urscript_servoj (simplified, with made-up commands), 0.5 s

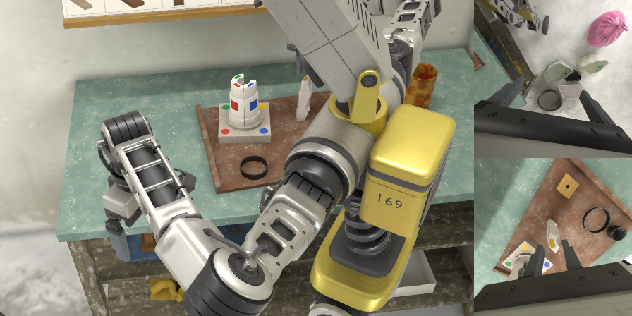R joints 84 89 -101 96 88 -73 -83, 347 -507 179, 0 0 -100, -100 1 0, 35. L joints 20 117 3 127 125 -93 33, 270 343 433, 0 0 -100, 0 100 0, 110. Torso joints 482. Base. Camera -193 820 1216, 36 -62 -70, -87 -49 -2
right: servoj([1.4583, 1.5597, -1.7582, 1.6715, 1.5389, -1.2750, -1.4417])
right: rq_move(175)
left: servoj([0.3560, 2.0455, 0.0470, 2.2110, 2.1830, -1.6248, 0.5822])
left: rq_move(0)
set_torso([0.482])
set_base([0.000, 0.000, 0.0000])

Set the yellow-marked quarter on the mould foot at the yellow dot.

right: servoj([1.4224, 1.5412, -1.7796, 1.6530, 1.5353, -1.2177, -1.4298])
set_base([0.000, 0.000, 0.0005])
